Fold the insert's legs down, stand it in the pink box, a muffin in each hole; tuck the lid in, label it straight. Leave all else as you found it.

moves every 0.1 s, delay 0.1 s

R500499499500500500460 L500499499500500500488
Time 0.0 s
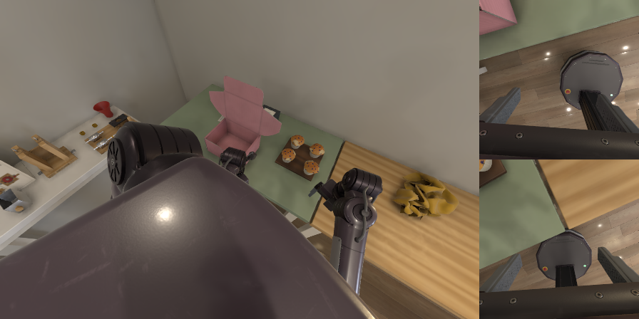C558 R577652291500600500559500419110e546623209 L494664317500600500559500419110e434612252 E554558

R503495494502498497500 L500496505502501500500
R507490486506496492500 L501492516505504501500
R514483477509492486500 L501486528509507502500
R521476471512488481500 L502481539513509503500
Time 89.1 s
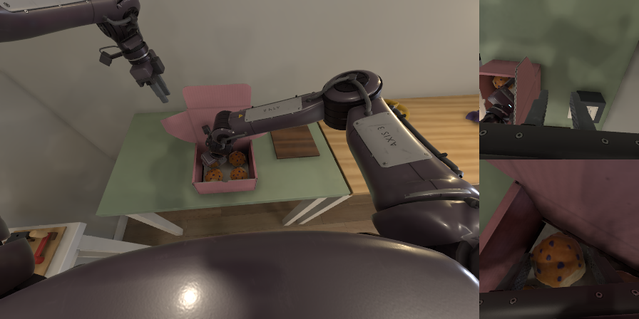C557 R470649344474592530577501564079e555552315 L435592370517599501491500600031e418515290 E494557

R502452498e506473499
R507449496501497500500e514470497
R514451494502492499460
R526457491504485498460
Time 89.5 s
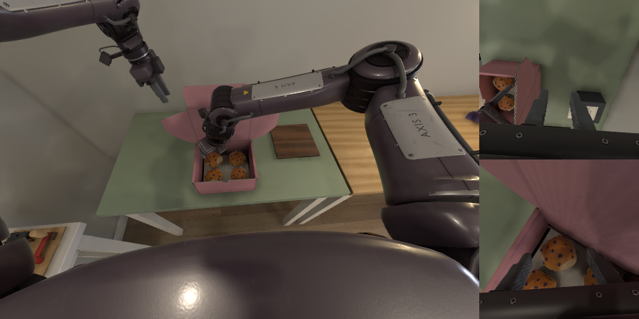C557 R473627342473592530573499568079e561539314 L435592370517599501491500600031e418515290 E494557

R538463488505478497460
R543465487506474497500
R544466488508473497460e554481476
R544466491509472497469e553485471
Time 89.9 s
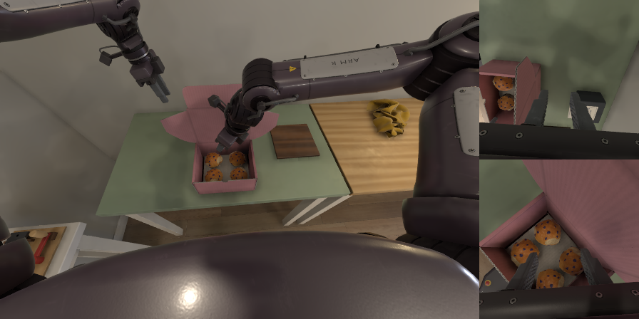C557 R487613338467590528549490587053e578532309 L435592370517599501491500600031e418515290 E494557

R543466495509471497500e552490466
R544467500510470497500
R544468505512468496500
R543470511513464496500
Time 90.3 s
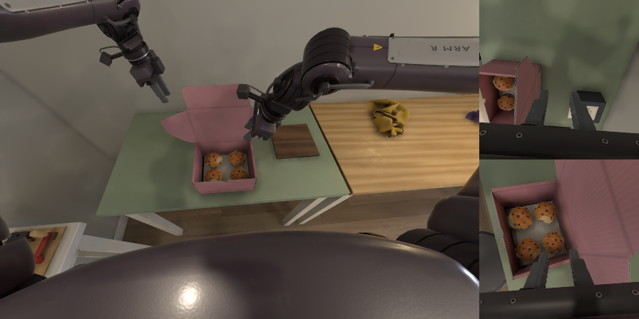C557 R507599337459588526506474597030e601527294 L434592370517599501491500600031e418515291 E494557

R540473516513461496500
R534479520513460495500e509497487
R527485522513458495500e497491499
R518490522513457495500e487487510
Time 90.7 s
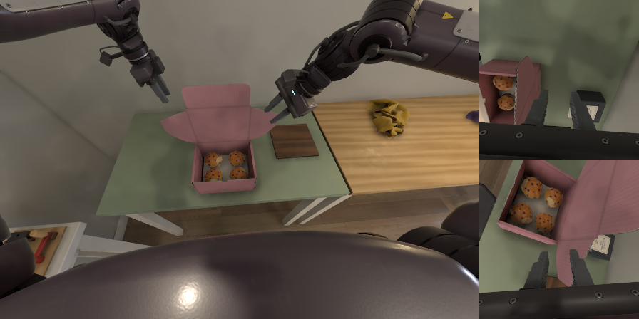C557 R523588345452586516451458576030e612528282 L434592370517599501491500600031e417515291 E494557

R512495521513458495500e479484517
R509499520513458495500e472482521
R507501520512457495500e465480523
R506502521513457495500e460481525
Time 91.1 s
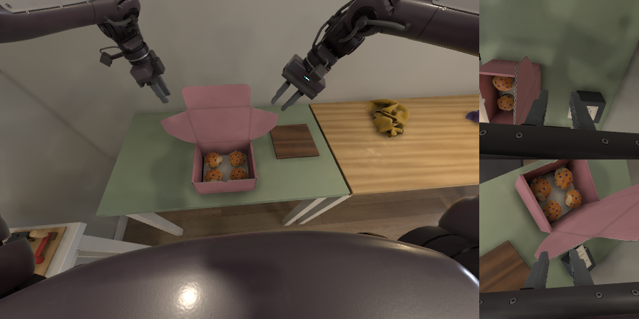C557 R529587355452588500414453522030e605521287 L434592370517599501491500600031e417515290 E494557

R505502521514458495500e460490526
R504503520514458495500e459495525
R504504519514458496500e456495523
R504504518514458496500e457496519
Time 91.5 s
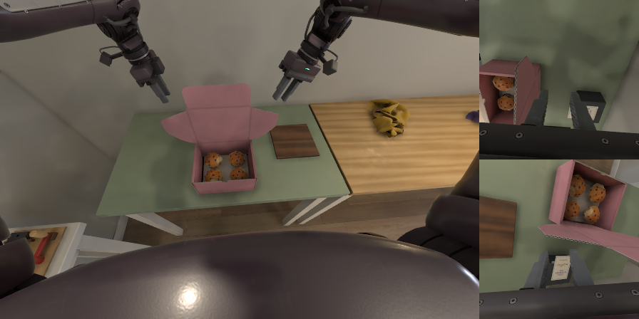C557 R532588365462592490418462457030e589516297 L434592370517599501491500600031e417515290 E494557

R504504517515458495500e459499517
R504504517515458495500e463502514
R505504516515458496500e469503511
R505505515514461496500e476505509
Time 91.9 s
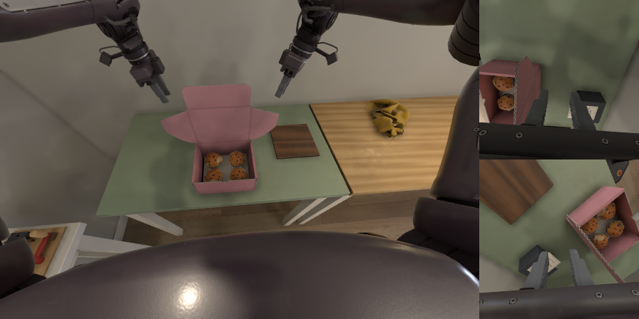C557 R534590374476597491468484407030e571514303 L435592370517599501491500600031e418515290 E494557

R505504513513465497500e483506508
R504503509509474497500e488507506
R502502505506483498500e490504504
R500501502503491499500
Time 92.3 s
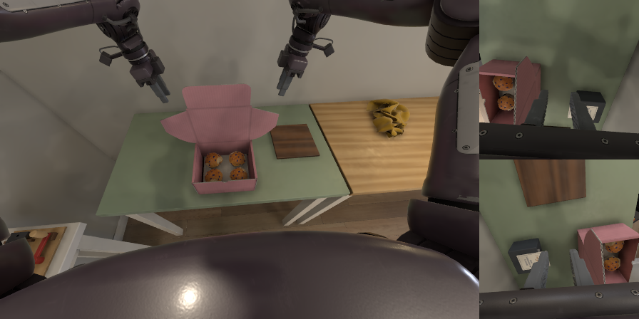C557 R535592379482598497505497400030e568515305 L435592370517599501491500600031e417515290 E494557

hold
hold
hold
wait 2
R501500497
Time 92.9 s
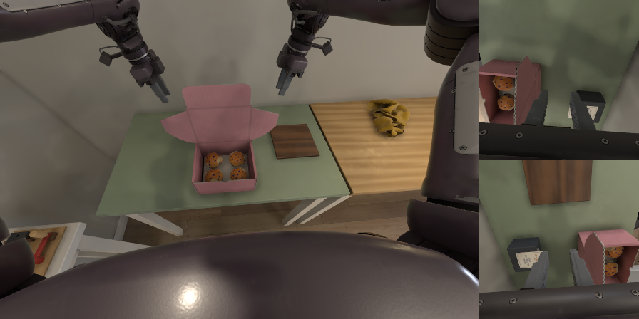C557 R535592380483599497510499401030e567515305 L435592370517599501491500600031e418515290 E494557

R501500496
hold
hold
hold
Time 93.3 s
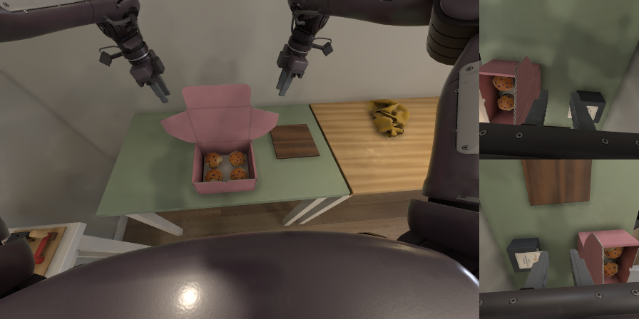C557 R535592379483599497510499400030e567515305 L435592370517599501491500600031e417515290 E494557

B496502499
B484506498
R499499496501500500500 B470512496
B461515494
